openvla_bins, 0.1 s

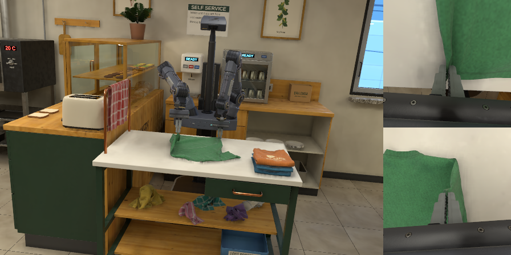R -78 18 1935, -8 100 -3, -100 -7 5, 3. L 188 64 2262, -6 96 27, -99 -9 13, 4. Base. Camera 1452, 6 -96 -27

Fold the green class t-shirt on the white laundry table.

135 130 128 128 127 128 12 128 128 128 128 128 128 0 128 128 128
